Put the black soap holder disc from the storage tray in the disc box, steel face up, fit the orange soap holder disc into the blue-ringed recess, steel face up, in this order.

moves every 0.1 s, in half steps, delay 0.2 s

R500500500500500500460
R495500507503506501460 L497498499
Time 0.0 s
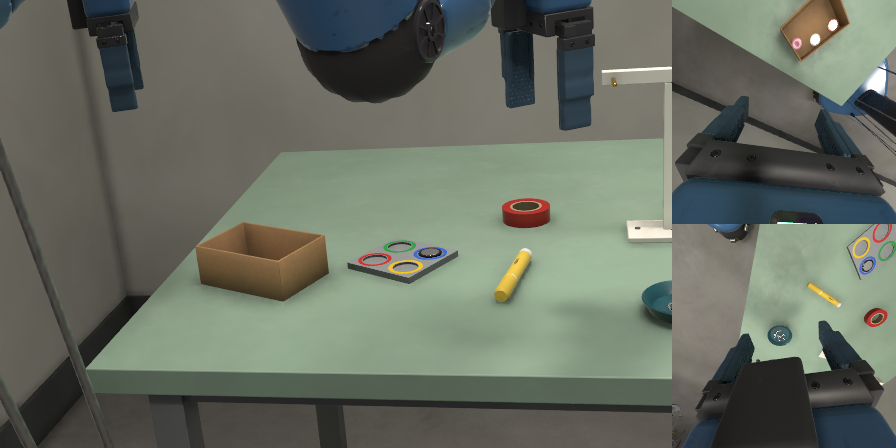C520 R544566490500600501468500595094e503530425 L433564547501600501511501401094e401524475

R489500518505516501460 L496496500
R481502532509530504500 L488496500
R472504547513544506460 L480492502
R466506557514554508460 L472490504
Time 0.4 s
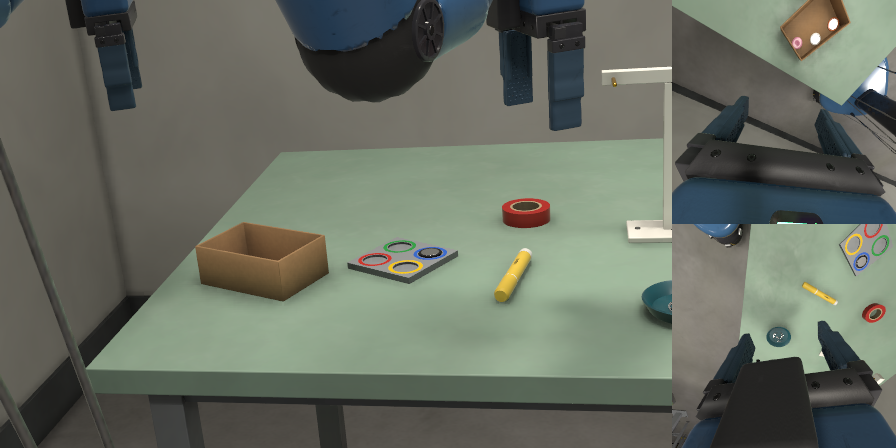C520 R543566493500600503477497597084e503530426 L432563547501600501511501401094e400525475

R463506563518558511472 L465486504
R463504568517560513500 L463486503
R465504567516562516500 L461484504
R467504566517562518500 L467486503
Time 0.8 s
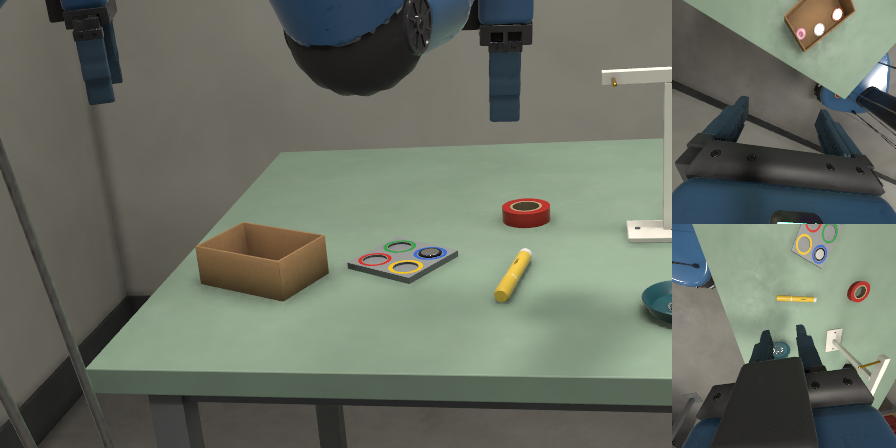C520 R535567506496599516519485597035e501530428 L426561548501600501511501401094e398525475

R466504564517562520500 L474488503
R467504563516560523500 L480492502
R467504563515558526500 L487496501
R469502562516558528500 L494498501
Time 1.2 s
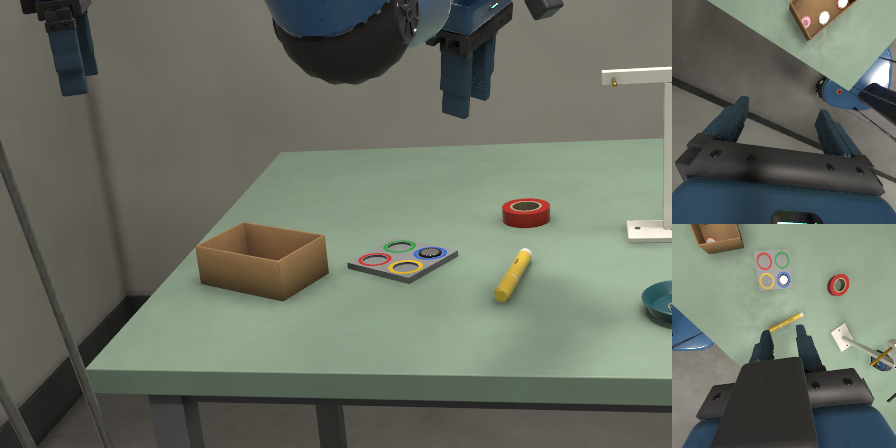C520 R527568521493595530564481575035e499528431 L419558549501600501511501401094e395526476

R471502561514556529500
R476504551511548526500
R481502539509536520500
R486502524506524515500
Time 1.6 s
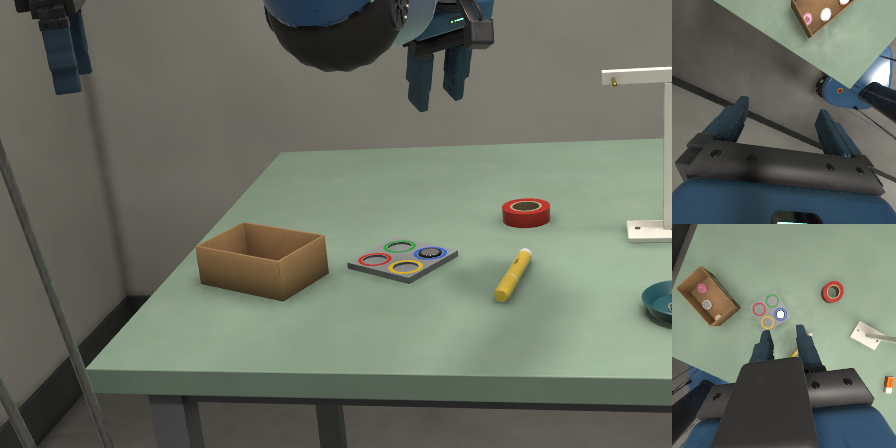C520 R521569535490590543592492539035e498526435 L417558549501600501511501401094e394526476

R494500513503514510500
R497498506502506503500
hold
hold
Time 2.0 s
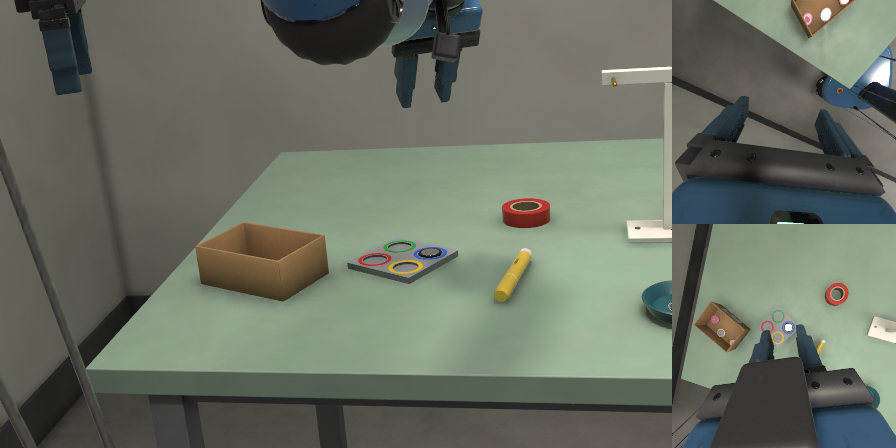C520 R518570540488587548597500523035e497525437 L418558549501600501511501401094e394525476

hold
R500504500 L499502498
R499514498e499514498 L499512498e499514498
R501526497e499530498 L500526500e500528500
R502536499e499540498 L500538500e500538500
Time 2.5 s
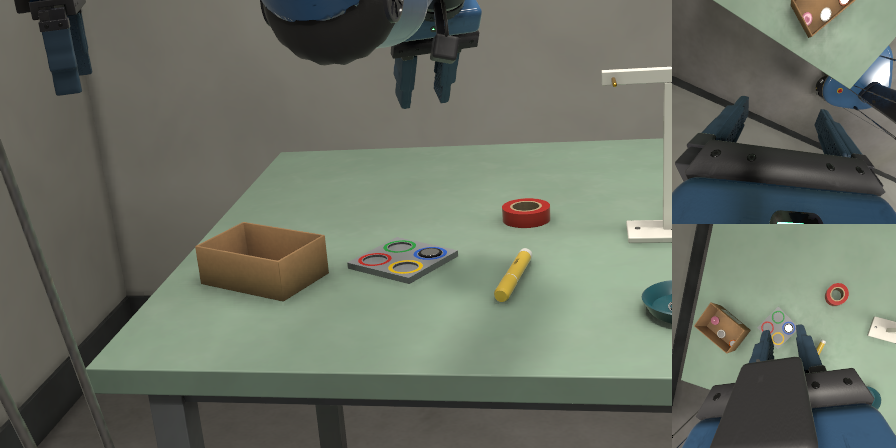C520 R518571540489587549597500523035e497525437 L418558549501600501511501401094e394526476

R501546502e500542500 L500546500e499542498
R500552500e499542498 L500552500e498544497
R500546500e499542498 L500546500e499542498
R499540498e500542500 L499540498e500540500
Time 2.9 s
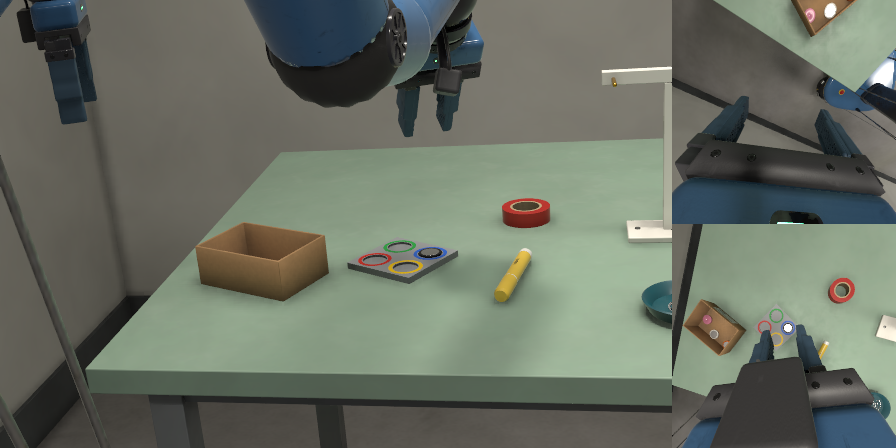C520 R518580540489587549597500523035e497533436 L418568549501600501511501401094e394533476

R499538498e500540500 L499538498e500540500
R500538500e500540500 L499538498e500540500
R500538500e500540500 L500538500e500540500
R500538500e499540498 L500538500e500540500
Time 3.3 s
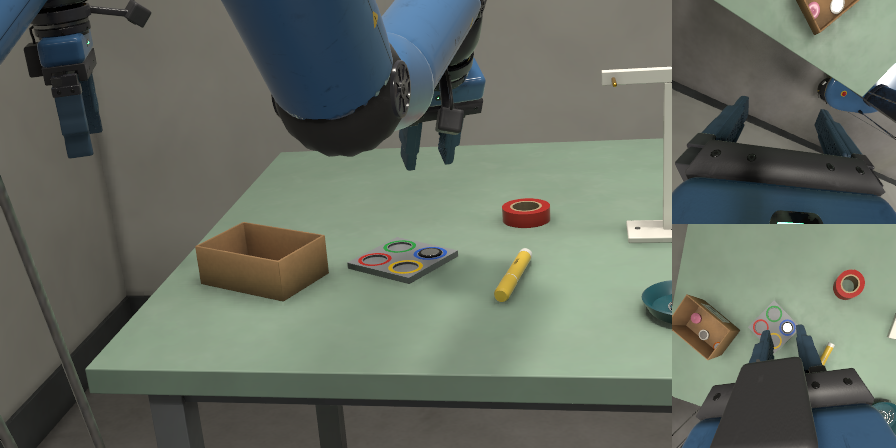C520 R518590540489587549597500523035e497543436 L417577549501600501511501401094e394543476

R500540500e499540498 L500538500e500540500
R500540500e499540498 L500540500e500540500
R499538498e499540498 L500540500e500540500
R500538500e499540498 L500538500e500540500
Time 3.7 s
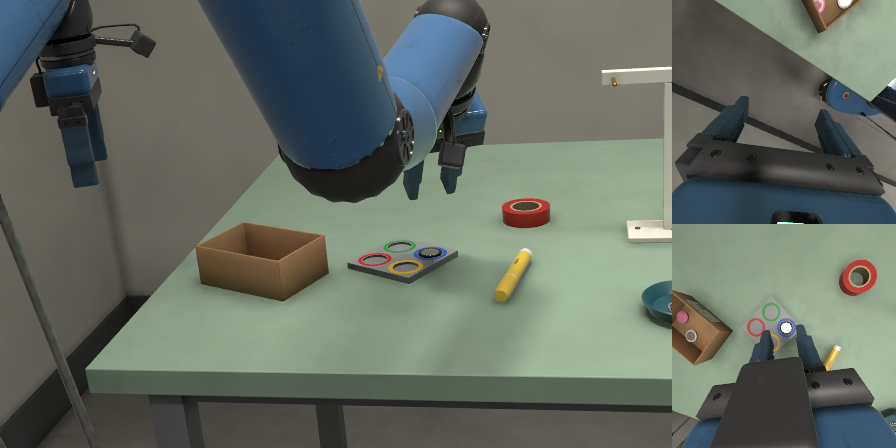C520 R518599540489587549597500523035e497552436 L417586549501600501511501401094e394552476

R500534500e500540500 L500532500e500540500
R500522500e500538500 L500522500e501536502
R500510500 L501510497
hold
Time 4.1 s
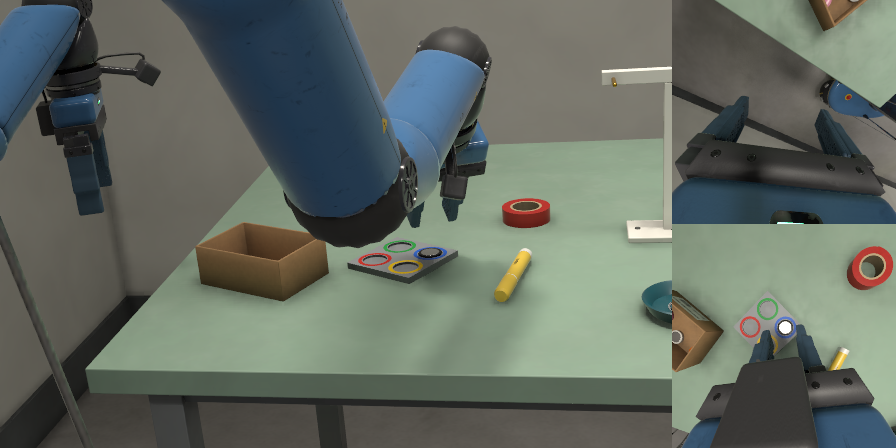C520 R518607540489587549597500523035e497561436 L417594549501600501511501401094e394561476

L500500500
hold
hold
R499510505
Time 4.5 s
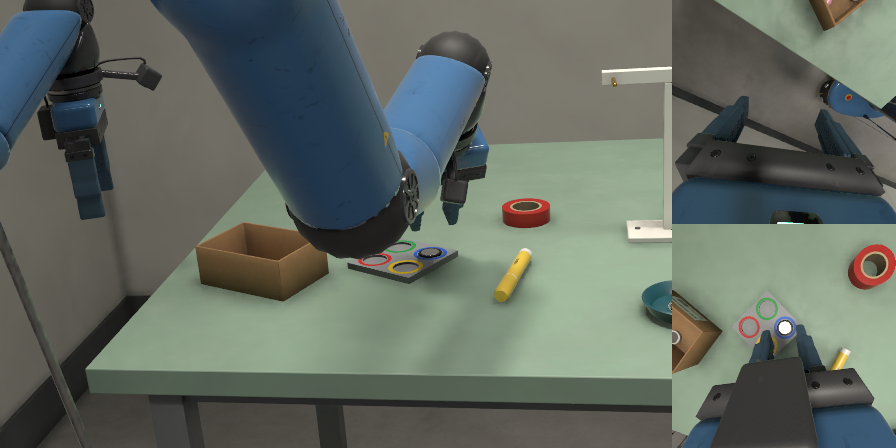C520 R518607540489587549597500523035e497563437 L418595549501600501511501401094e394563476

R496522514
R494534522
R492542526
R494536517
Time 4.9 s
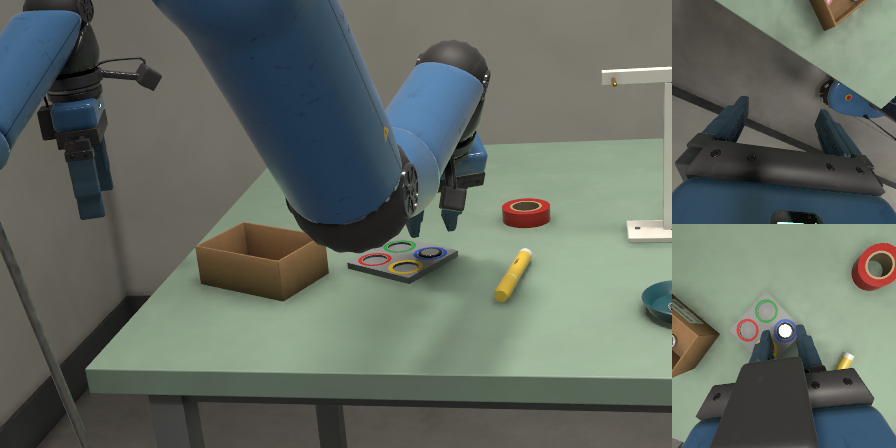C520 R517611542489587549597500523035e497562438 L418595549501600501511501401094e394563476

R497522506
R500510500
hold
hold
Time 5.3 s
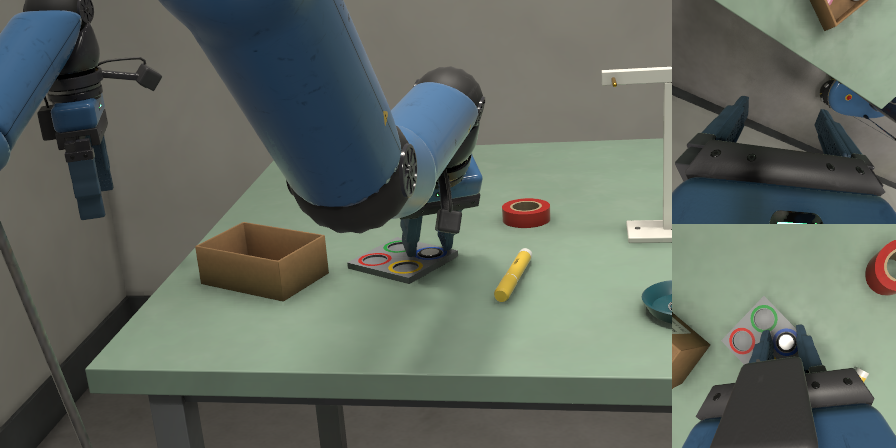C520 R516617546489587549597500523035e498560441 L418595549501600501511501401094e394563476

R500502500500500500489
hold
hold
hold
hold
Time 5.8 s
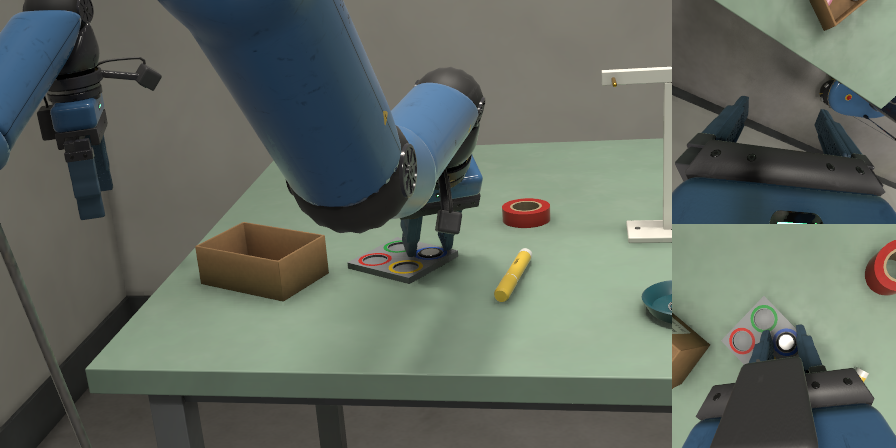C520 R516617545489587549597500523030e498559441 L418595549501600501511501401094e394563476

hold
R499492498500502500495
R495478499500504500500
R480462498498512501500
R465452495496522500500
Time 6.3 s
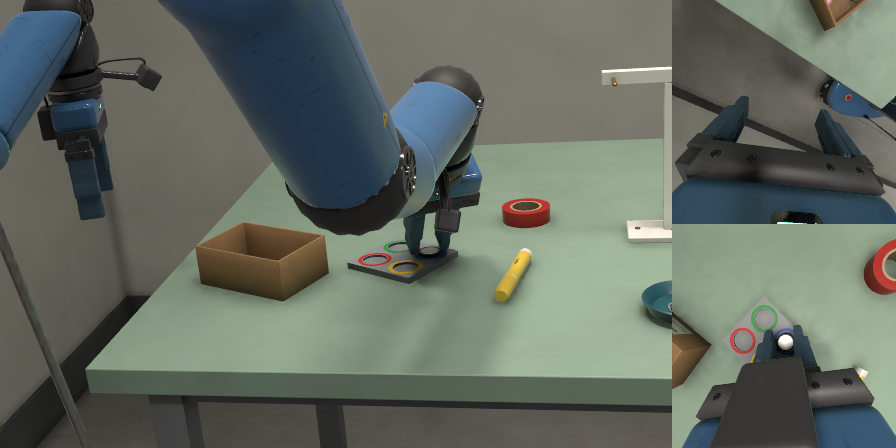C520 R516616545489587549598500522027e497560441 L418595549501600501511501401094e394563476

R450446494495530499500
R441448495496532500500
R433462493496534500500
R428476491497534499500
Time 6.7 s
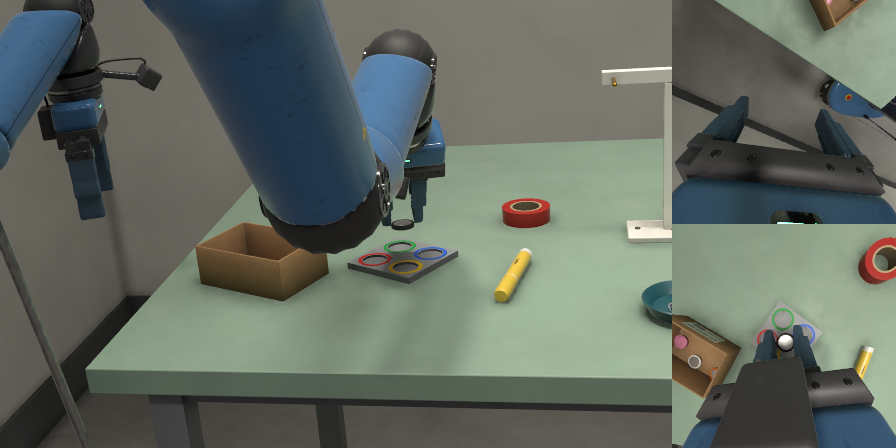C520 R508605544498588548600500503027e492562439 L418595549501600501511501401094e394563476

R421490491500534500500
R418498490500534500500
R415502489500536500500
R414502488502536499500
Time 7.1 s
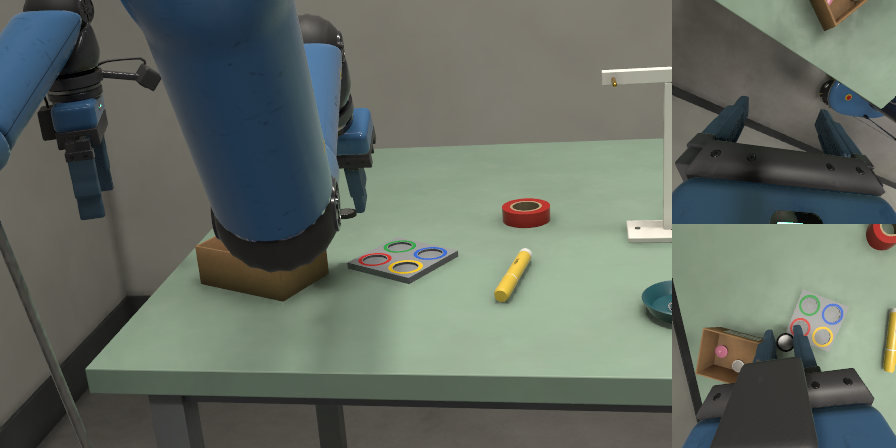C520 R491601542511588545597500477027e483565437 L418595549501600501511501401094e394563476

R419502487503532498500
R424502489503530498500
R442502492504524500500
R459500494503516501500
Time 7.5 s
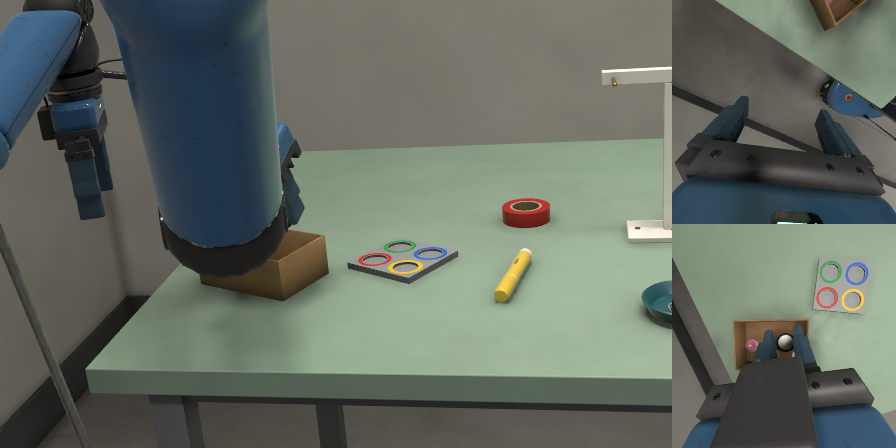C520 R472602540523588542588499453027e472565437 L417595549501600501511501401094e394563476

R476500495500510500500
R487500498
R495500499500502500500
hold
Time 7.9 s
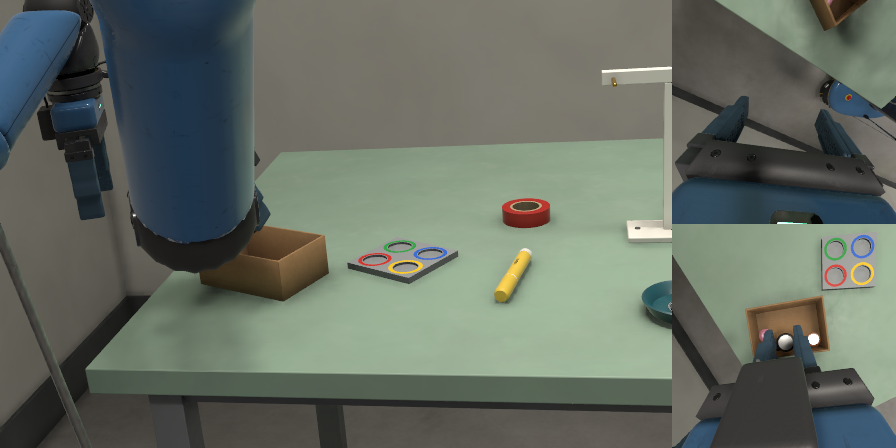C520 R464602538529587541582500443027e467563438 L418595549501600501511501401094e394563476

hold
hold
R500500500
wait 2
R504504507
R512510516
R516528523
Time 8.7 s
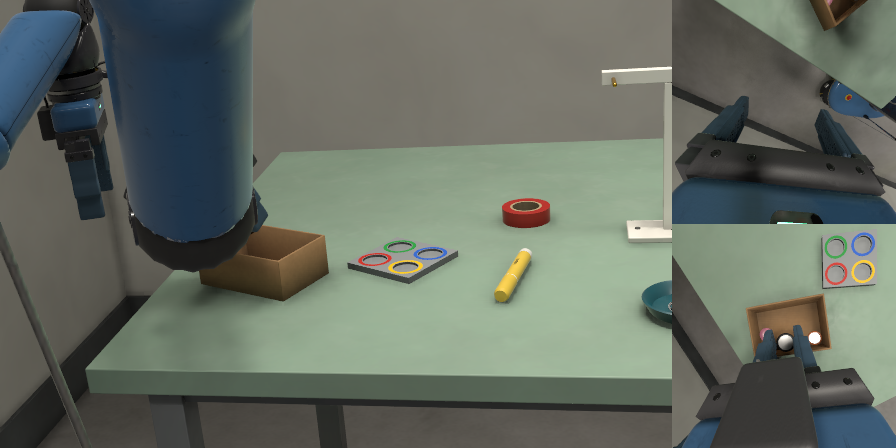C520 R464602538529587541582500442027e466563438 L418595549501600501511501401094e394563476

R517546525
R514554520
R507552512
R503538505
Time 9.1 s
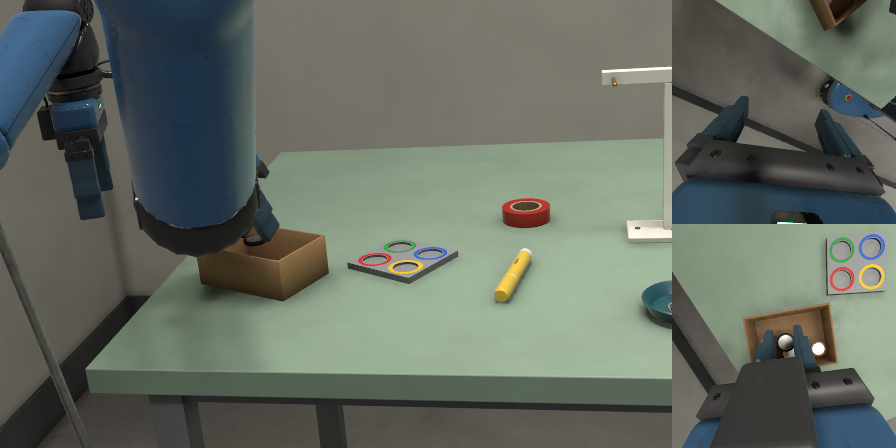C520 R467608543529587540581500442027e467561441 L418595549501600501511501401094e394563476

R501522502503500501510
R500510500502500499506
hold
R499500498
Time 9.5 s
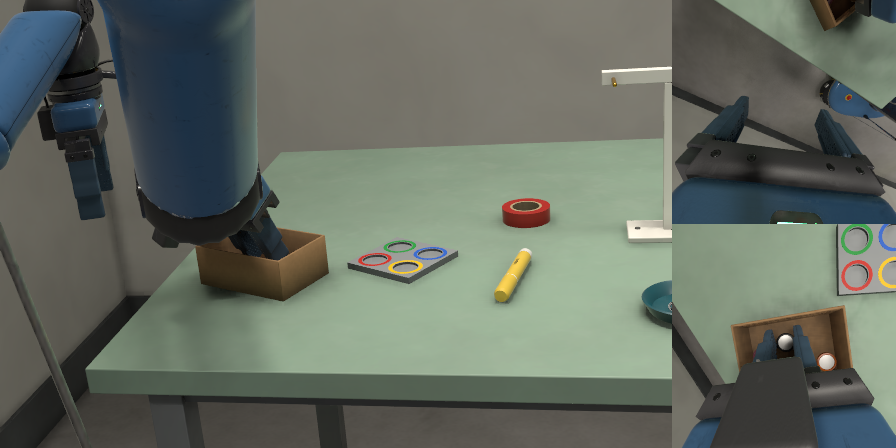C520 R468617545529587541581500442027e468560443 L418595549501600501511501401094e394563476

hold
hold
hold
hold
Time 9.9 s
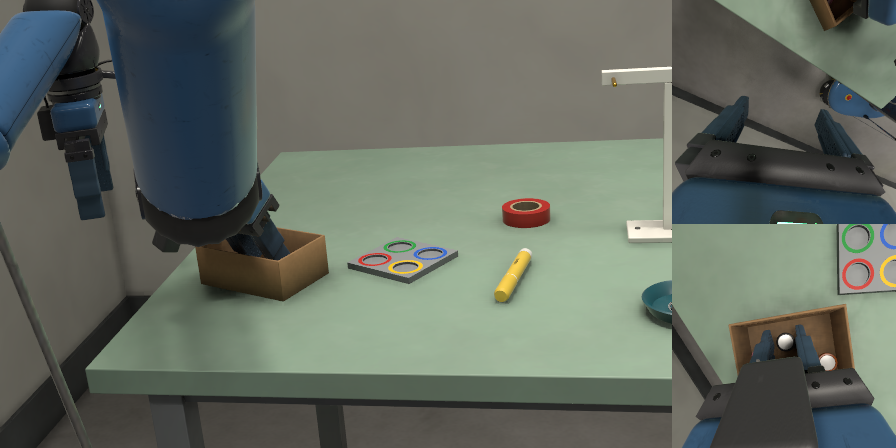C520 R468618545529586541582500442033e467560443 L418595549501600501511501401094e394563476

hold
R500496500496492500500
R502492499487484498467
R502488496481470495500
R501488490475458493500
R503492485471450494500
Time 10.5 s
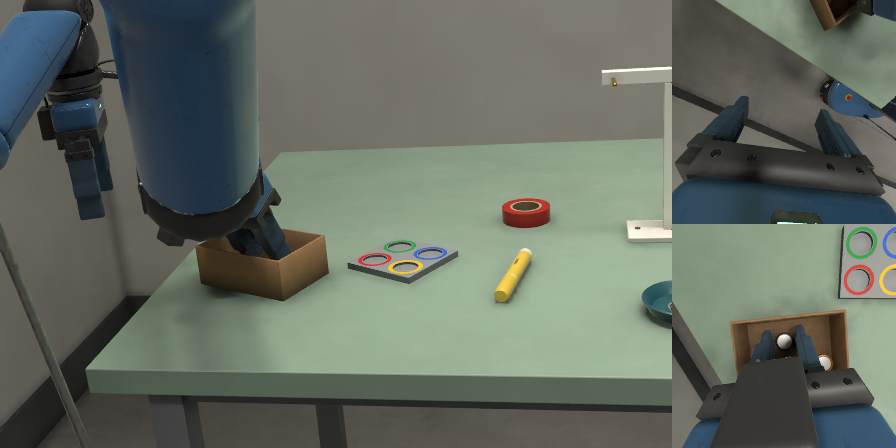C520 R468617545527589538586495450033e468559444 L418595549501600501511501401094e394563476

R504498479471446494500
R505502476473444493500
R505502476474442495500
R505500476474442499500
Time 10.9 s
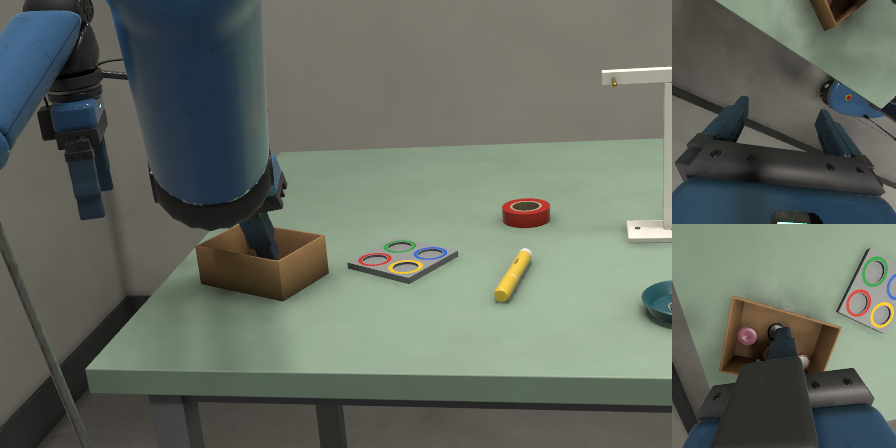C520 R469616541519594527598484490000e470558446 L418595549501600501511501401094e394563476

R505502476475442501500
R505502476478440501500
R505502476479440503500
R505502476480442505500
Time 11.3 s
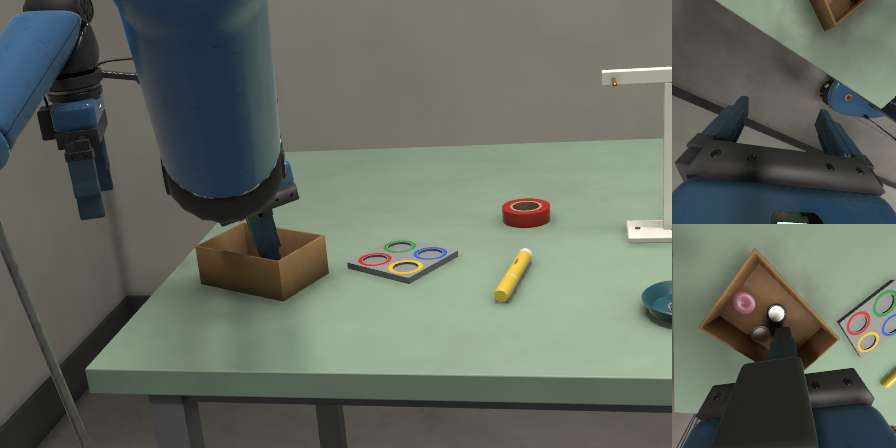C520 R470616536510598515592485537000e472557447 L418595549501600501511501401094e394563476

R505502476482444506500
R505506481487452505500
R504510486490464506500
R500512493495482503500
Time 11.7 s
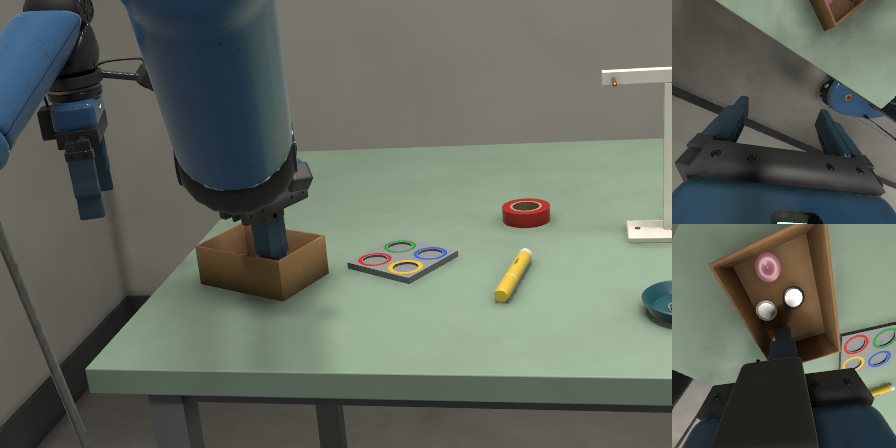C520 R471617531502600504567496574000e475556448 L418595549501600501511501401094e394563476

R499512498
R499508498500500500500
hold
hold
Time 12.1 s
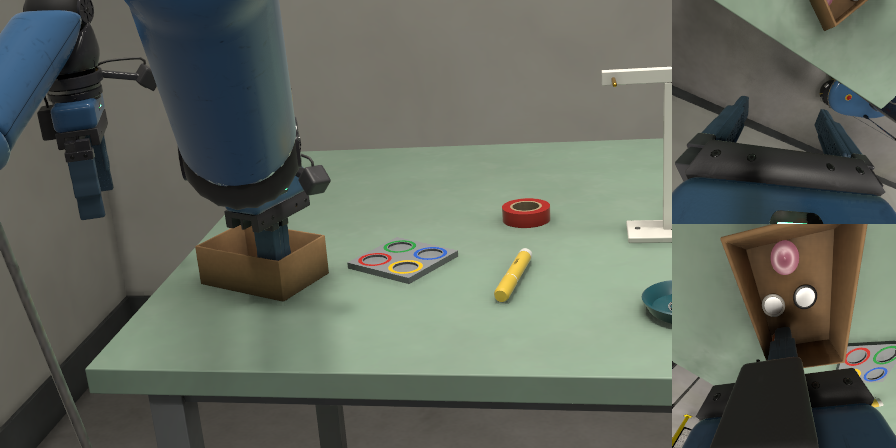C520 R471619529500600500558500582000e476555449 L418595549501600501511501401094e394563476

R502504503 L500500500
R502502508
R502502511500500500500
R502502511
R502502511
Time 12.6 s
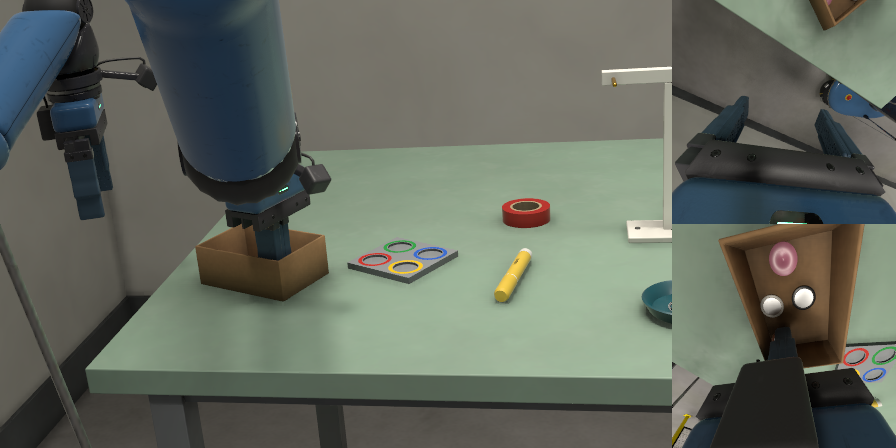C520 R471619530500600500558500582000e476554450 L417595549501600501511501401094e394563476

R502502511
R502502511
R503502512
R503502512
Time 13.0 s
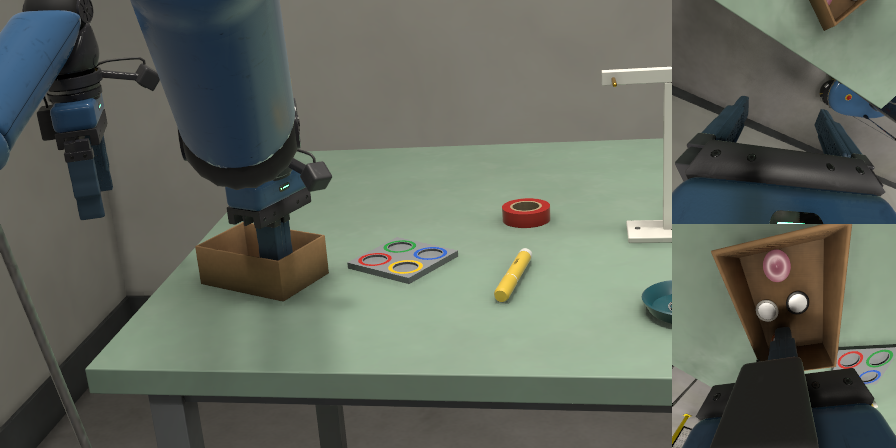C520 R472619532500600500558500582000e476552453 L417595549501600501511501401094e394563476

R502502511
R502502511
R503502512
R502502511
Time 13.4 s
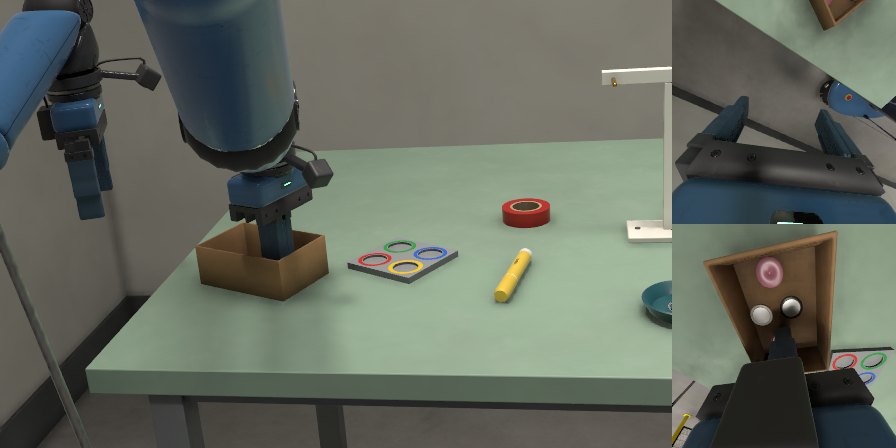C520 R472619535500600500558500582000e476549456 L417595549501600501511501401094e394563476

R501502509
R501494502
R503486494500500500535
R503486489
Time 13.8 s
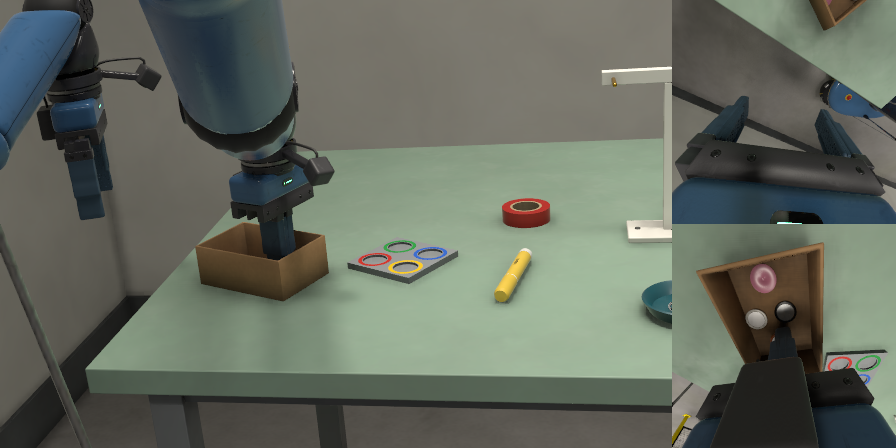C520 R472619537500600500558500582000e476546458 L417595549501600501511501401094e394563476

R502492487
R499496491
R500498496
hold
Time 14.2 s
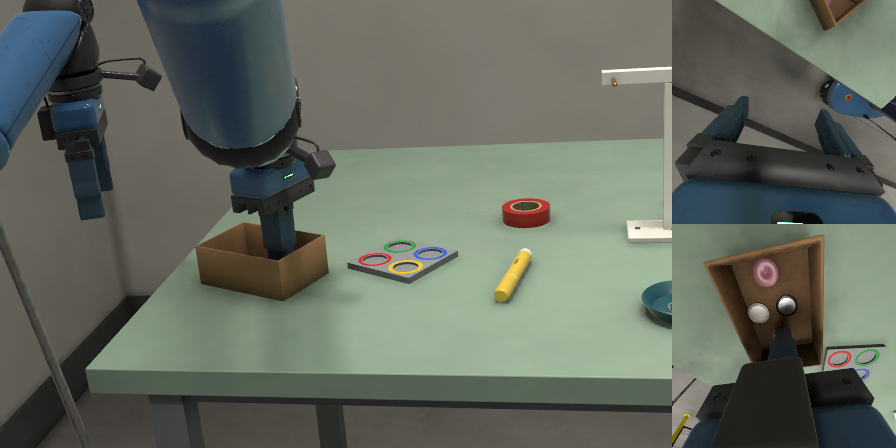C520 R473617535500600500558500582000e476549455 L418595549501600501511501401094e394563476

hold
hold
hold
hold
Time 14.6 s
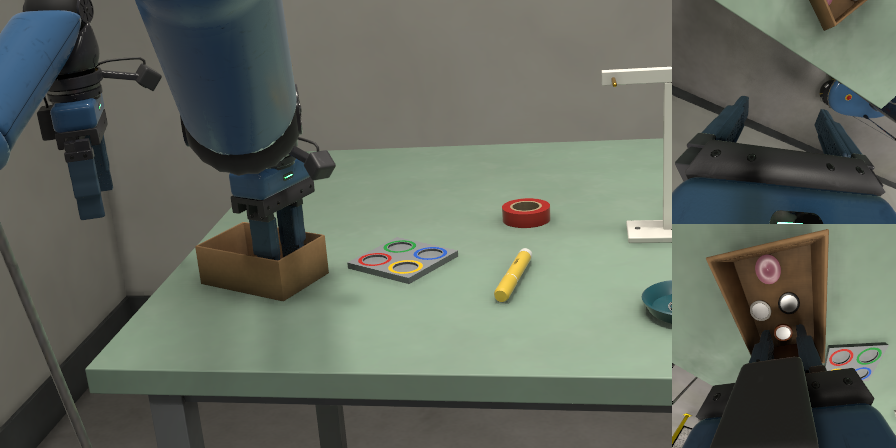C520 R473617534500600500558500582035e476550455 L417595549501600501511501401094e394563476

R498500501504500507500
R495500503510500513500
R492502502514500520500
R490502503516500523500
R494502501515500521500
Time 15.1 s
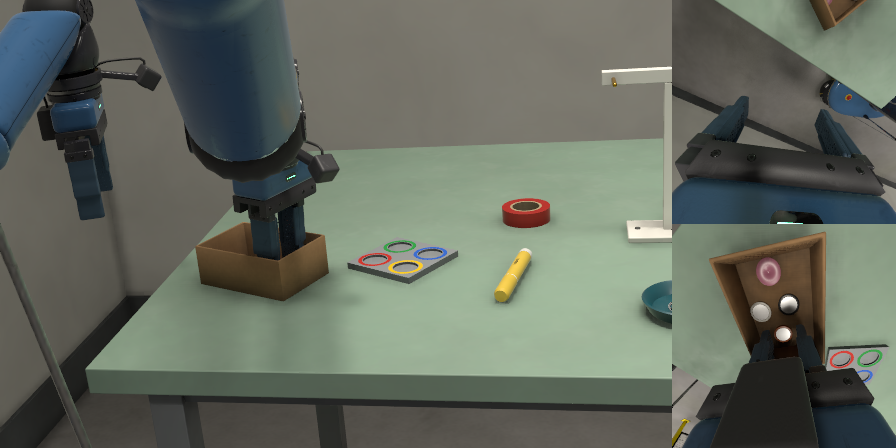C520 R472617535495600504558500582035e477552453 L417595549501600501511501401094e394563476

R495504503512500516500
R497508502507500508500
R498510501
hold
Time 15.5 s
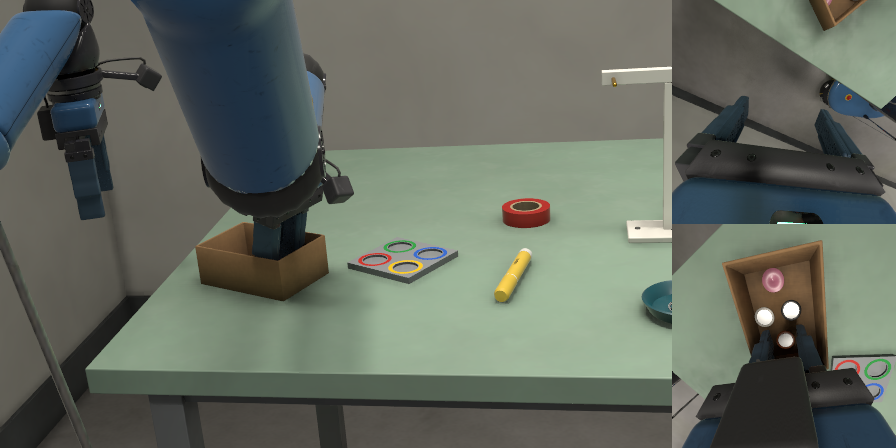C520 R471617535480597514558500582035e481557447 L418595549501600501511501401094e394563476

hold
R500500500500500500489
hold
hold
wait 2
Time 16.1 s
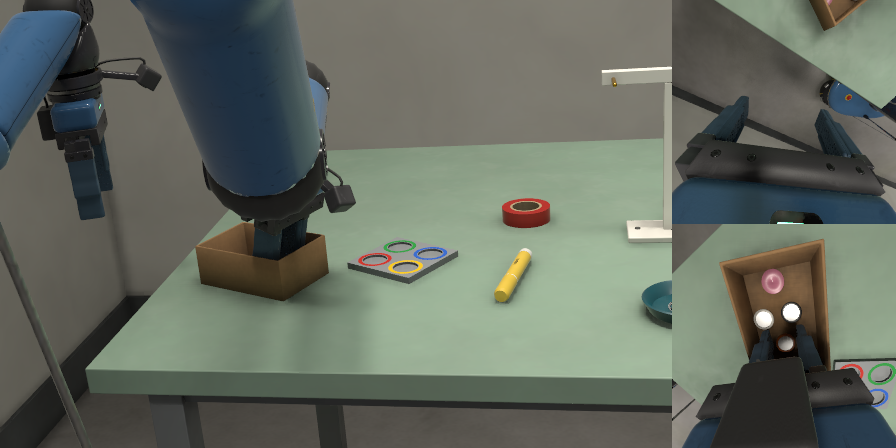C520 R470619536479597515558500582035e481557447 L418595549501600501511501401094e394563476

R499498498500500500495
hold
hold
hold
R500488500
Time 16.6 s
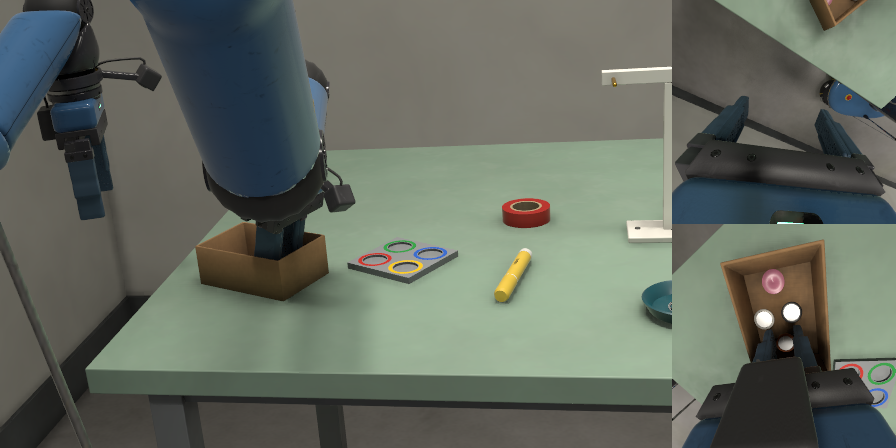C520 R470619535479597515558500582027e481557447 L417595549501600501511501401094e394563476

R502472499
R504448500500502500500
R510434501500504500500
R532440507498514501500
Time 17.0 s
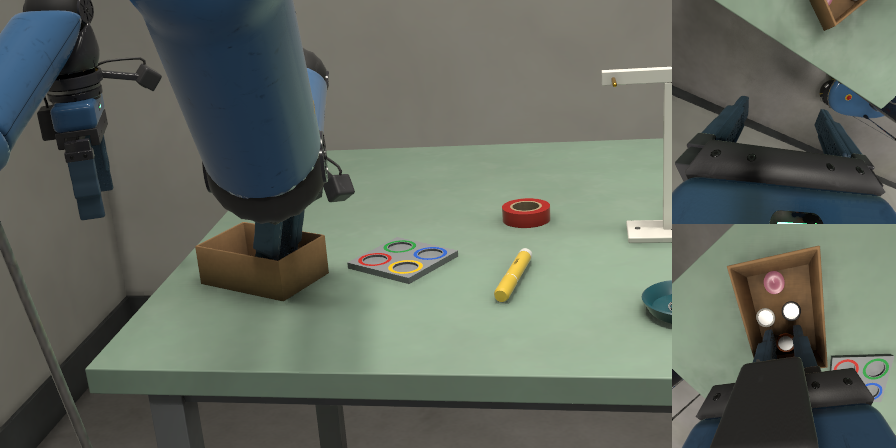C520 R471614535479597515558500582027e481558447 L418595549501600501511501401094e394563476

R556456513497526499500
R573476518499534498500
R577492517499536498500
R580500518500536500500
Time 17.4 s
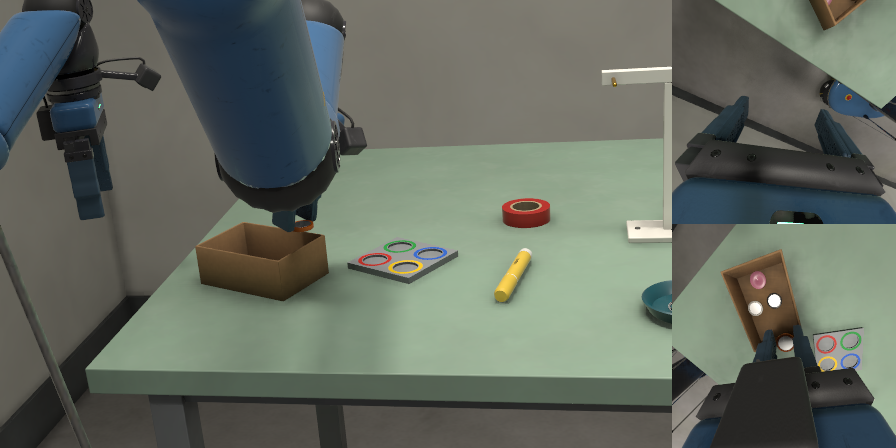C520 R479602538482597517569500572027e483556448 L417595549501600501511501401094e394563476

R580504518500538500500
R581512515500538500500
R579516516502536499500
R576526516502532499500
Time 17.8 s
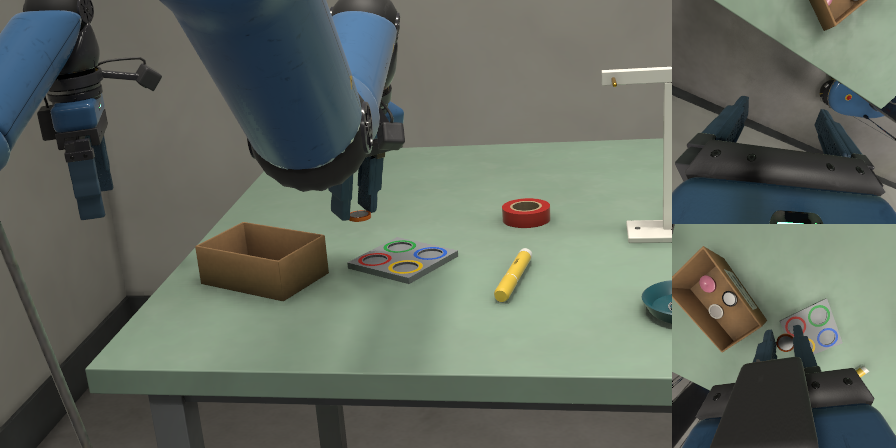C520 R497603542487597521587501550027e490553451 L418595549501600501511501401094e394563476

R574534515503526501500
R552538509502516499500
R526536505
R510526501
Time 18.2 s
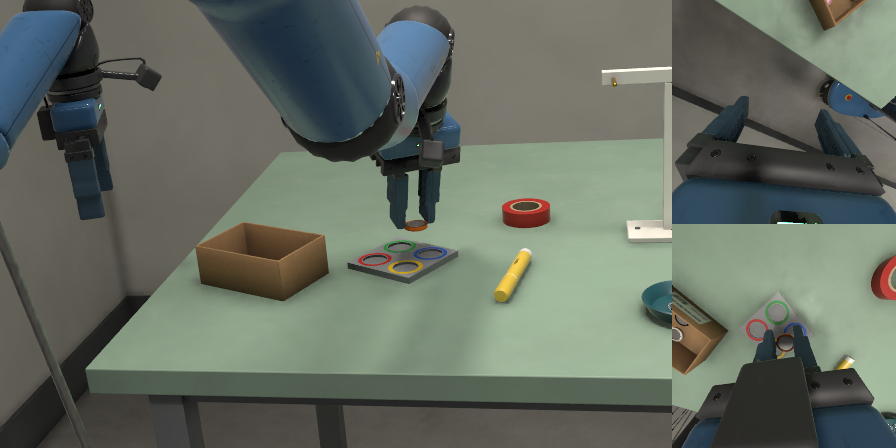C520 R514610545492597524596501529027e497549453 L418595549501600501511501401094e394563476

R503512501
R499506498
hold
hold
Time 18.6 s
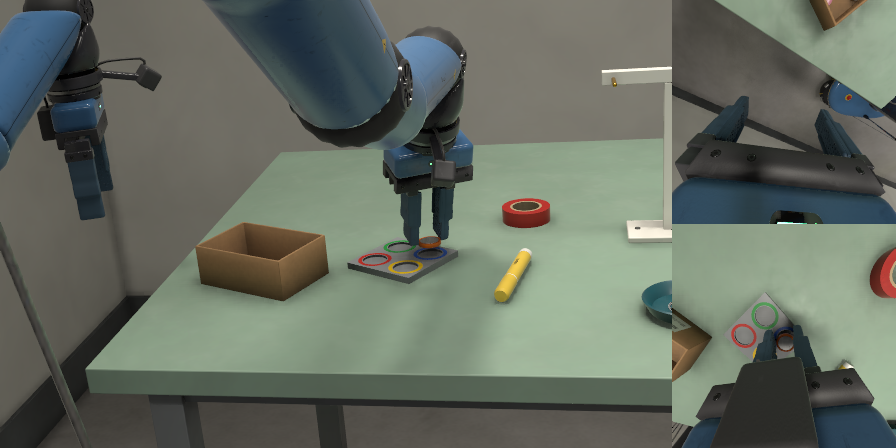C520 R516615546493597525596500528027e499546455 L417595549501600501511501401094e394563476

R500500500
hold
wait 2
R500506500
R500512500
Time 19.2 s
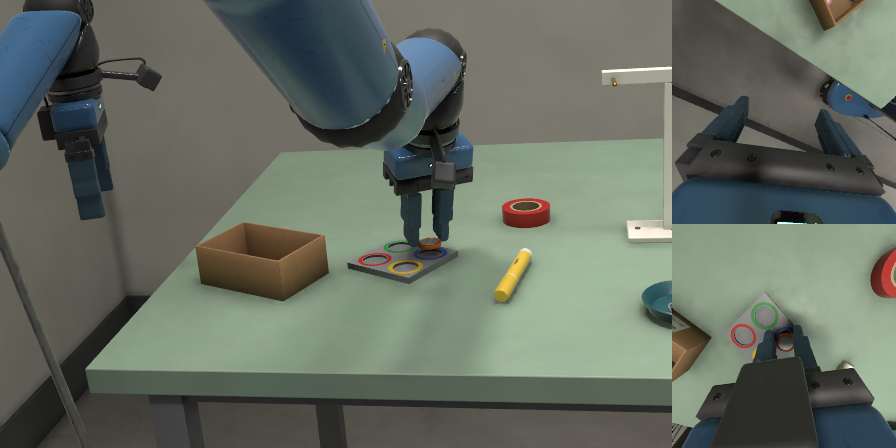C520 R516615546493597525596500528027e499546455 L418595549501600501511501401094e394563476

R500512500
R500508500
R499506498
R499506498
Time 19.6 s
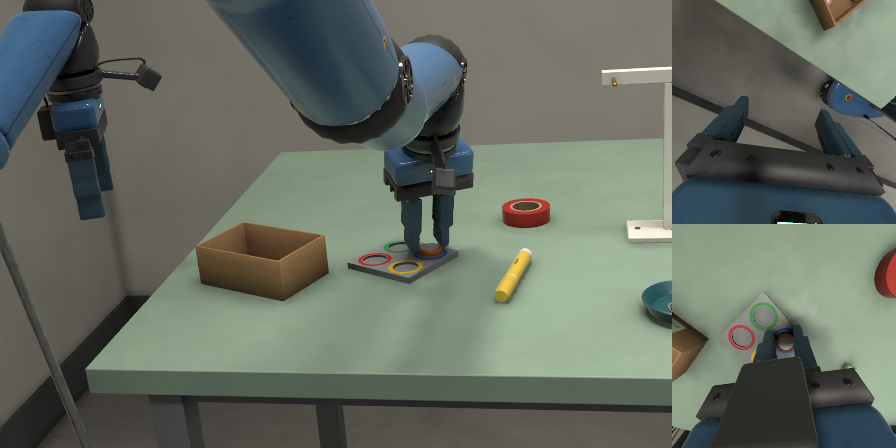C520 R516617546493597525596500528027e499545456 L418595549501600501511501401094e394563476

hold
R500502500
hold
hold
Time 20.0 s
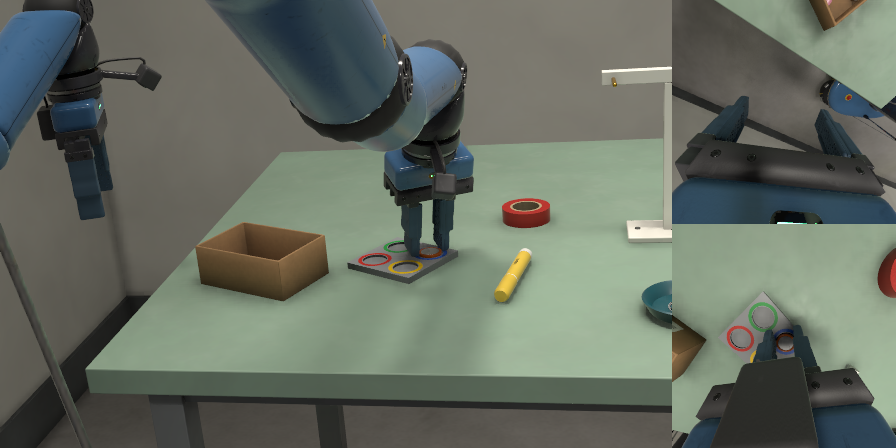C520 R516618546493597525596500528027e499545456 L417595549501600501511501401094e394563476

R500502500500500500510
R500500500500500500506
hold
hold
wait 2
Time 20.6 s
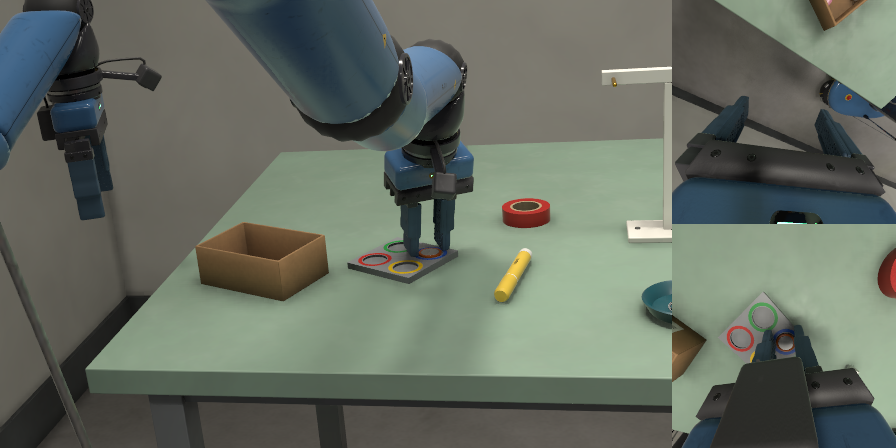C520 R516618546493597525596500528036e499545456 L418595549501600501511501401094e394563476

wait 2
R500494500
R499484498
R498468489
R494454474
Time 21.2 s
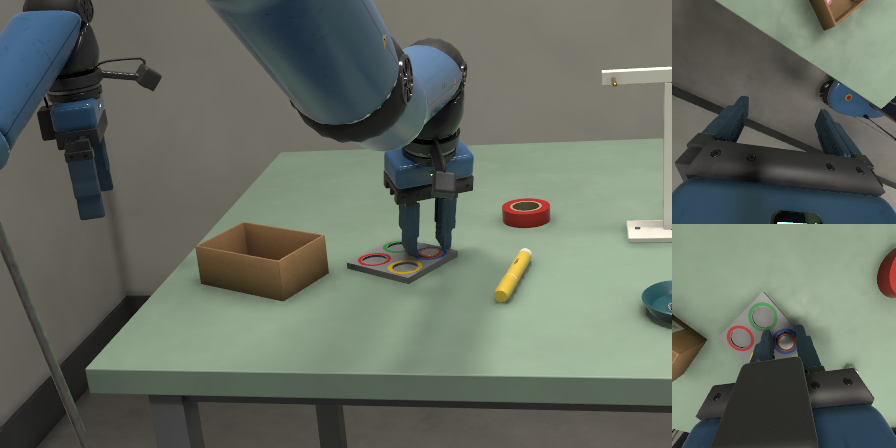C520 R516617546493597525596500528033e499545456 L418595549501600501511501401094e394563476

R491444461501500502537
R489440453
R490448455500500500500
R492462466
